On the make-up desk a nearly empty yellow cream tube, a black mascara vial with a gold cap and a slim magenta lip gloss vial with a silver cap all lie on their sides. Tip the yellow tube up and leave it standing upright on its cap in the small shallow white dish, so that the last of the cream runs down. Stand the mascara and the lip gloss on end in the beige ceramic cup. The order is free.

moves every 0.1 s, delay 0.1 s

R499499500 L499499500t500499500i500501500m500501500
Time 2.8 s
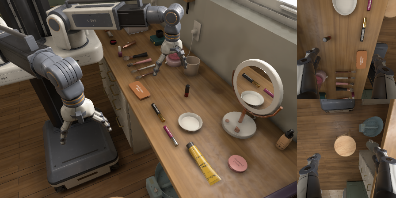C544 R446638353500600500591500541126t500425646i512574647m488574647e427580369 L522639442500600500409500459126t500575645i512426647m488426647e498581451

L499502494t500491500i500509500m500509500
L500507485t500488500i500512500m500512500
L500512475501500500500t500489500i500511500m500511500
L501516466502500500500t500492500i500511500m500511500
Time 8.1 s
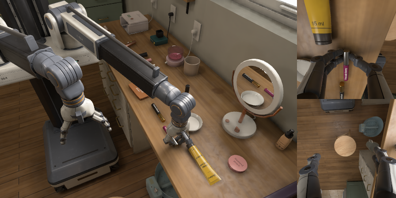C544 R446638353500600500591500541126t500425646i512574647m488574647e427580369 L524684375498600510409502460013t500515646i512484647m488485647e508619387

Lt500493497i500503498m500506498
hold
L494499503
L485498507
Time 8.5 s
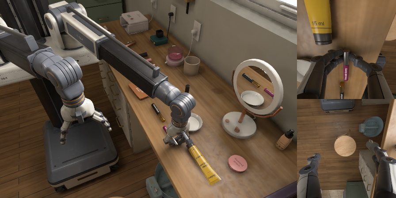C544 R446638353500600500591500541126t500425646i512574647m488574647e427580369 L525684375498600510409502460012t500515645i512485646m488486647e508619387

L481498509
L483498508
L490498505
hold
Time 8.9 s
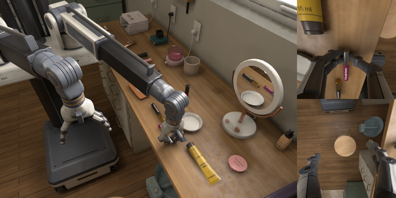C544 R446638353500600500591500541126t500425646i512574647m488574647e427580369 L519684377498600510409502460012t500514645i512485646m488486647e502619390

hold
hold
Lt500497499i500502499m500503499
Lt500499500i500501500m500500501
Lt500502500i500498500m500498500
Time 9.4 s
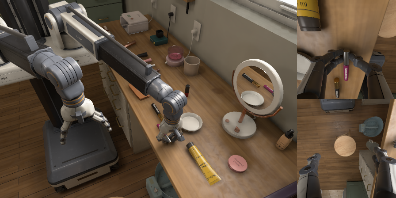C544 R446638353500600500591500541126t500425646i512574647m488574647e427580369 L518684378498599510409502460013t500515645i512484646m488485647e501619390

Lt500503500i500497500m500497500
Lt500504500i500496500m500497500
Li500498500m500496500
hold
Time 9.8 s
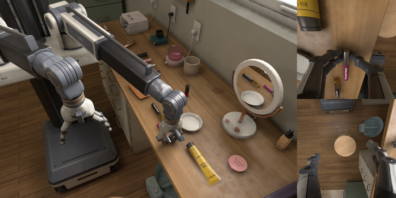C544 R446638353500600500591500541126t500425646i512574647m488574647e427580369 L518684378498599510409502460019t500518645i512481646m488483647e502619390

Lt500502500
L499498500504499500500t500501500
L500497499509499501500
L500497498511499502500m500500499
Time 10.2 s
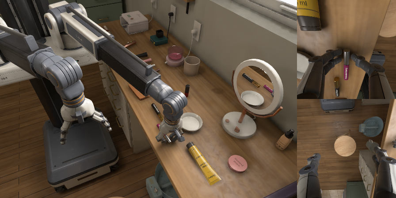C544 R446638353500600500591500541126t500425646i512574647m488574647e427580369 L518684378497599515409504459022t500520646i512481646m488480647e502619387

L500499498
hold
hold
hold
L500500501
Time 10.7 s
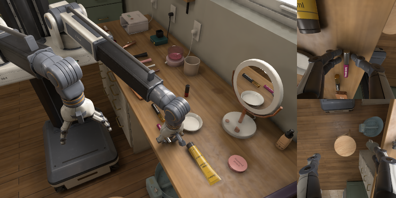C544 R446638353500600500591500541126t500425646i512574647m488574647e427580369 L518684377496598521409505459022t500520645i512481646m488481646e503620383

hold
Lt500501500
L499500501i500500501
hold
Li500499501
hold
Lt500495500i500505500m500504500
hold
Lt500495500m500504500
Lt500495500i500505500m500504500
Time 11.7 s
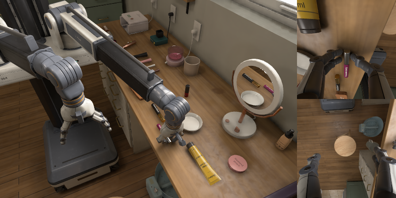C544 R446638353500600500591500541126t500425646i512574647m488574647e427580369 L518684377496598521409505459016t500517645i512484647m488483646e503620383

Lt500495500i500505500m500504500
Lt500501500i500501500m500504500
Lt500498499i500502499m500501500
Lt500494497i500505498m500502498
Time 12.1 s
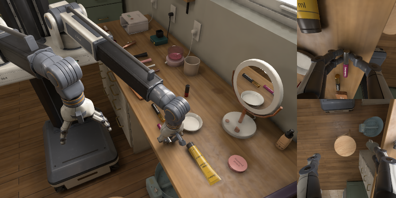C544 R446638353500600500591500541126t500425646i512574647m488574647e427580369 L518684377496598521409505459013t500515646i512484647m488486647e503620383

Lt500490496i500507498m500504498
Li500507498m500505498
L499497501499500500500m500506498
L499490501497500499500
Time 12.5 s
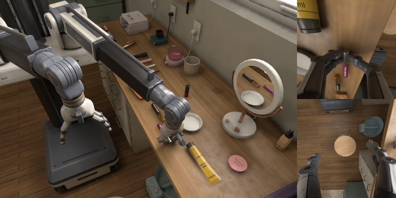C544 R446638353500600500591500541126t500425646i512574647m488574647e427580369 L518684377496598521409505459011t500513645i512484646m488486646e503620383

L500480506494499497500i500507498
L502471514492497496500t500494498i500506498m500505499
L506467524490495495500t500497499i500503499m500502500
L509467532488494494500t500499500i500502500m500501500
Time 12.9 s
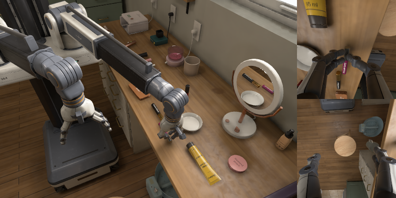C544 R446638353500600500591500541126t500425646i512574647m488574647e427580369 L519676381500599512410505456000t500507643i512490645m488490645e501610394

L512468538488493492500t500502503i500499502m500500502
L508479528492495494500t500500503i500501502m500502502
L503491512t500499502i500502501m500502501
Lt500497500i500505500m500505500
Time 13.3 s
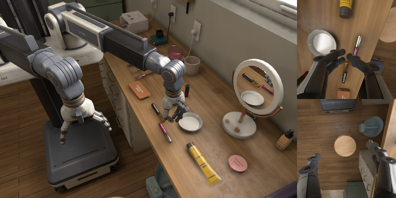C544 R446638353500600500591500541126t500425646i512574647m488574647e427580369 L523666392507600499414506449002t500509645i512490646m488490647e499603409

L499499500t500502500i500501500m500499500
L497503496502501502500t500512500i500490500m500490500
L494508488505503504500t500518500i500484500m500483500
L493514480509506505500m500486500
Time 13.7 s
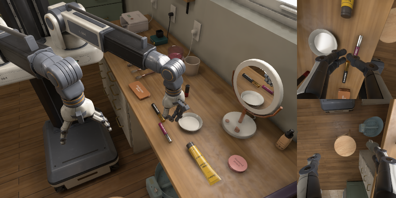C544 R446638353500600500591500541126t500425646i512574647m488574647e427580369 L523667392507600500414506449003t500510646i512491647m488490647e499604408

L491517476511507506500i500491500
L492517477510506506500
L493514480509505505500
L494509487506504504500
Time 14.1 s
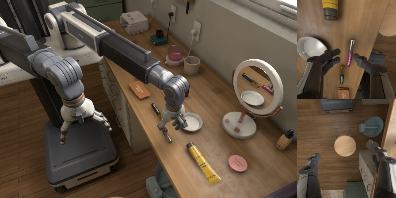C544 R446638353500600500591500541126t500425646i512574647m488574647e427580369 L520674383499599513410505457031t500525645i512477647m488477647e502610393

L496504494503502502500
hold
hold
L500498500500500500500
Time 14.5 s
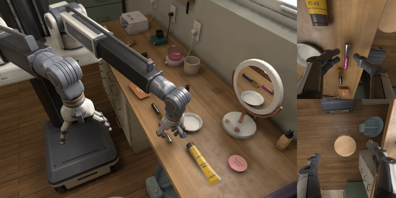C544 R446638353500600500591500541126t500425646i512574647m488574647e427580369 L518677380496598519408504460031t500525645i512476647m488476647e503613387

hold
hold
L499506499
L499514497
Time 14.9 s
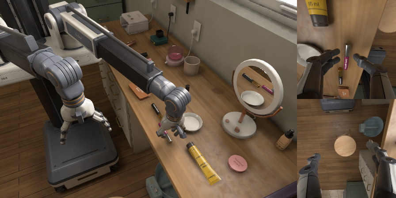C544 R446638353500600500591500541126t500425646i512574647m488574647e427580369 L519677379496598519408504460031t500525645i512476647m488476647e503613386

L499517497
L499514499501499500500
L499508500
L499504500500500500500
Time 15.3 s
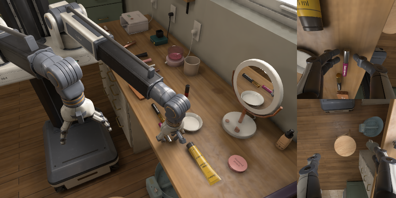C544 R446638353500600500591500541126t500425646i512574647m488574647e427580369 L519684378496598520409504460031t500525645i512476647m488476647e504618385

hold
hold
hold
Lt500495500i500505500m500506500
hold
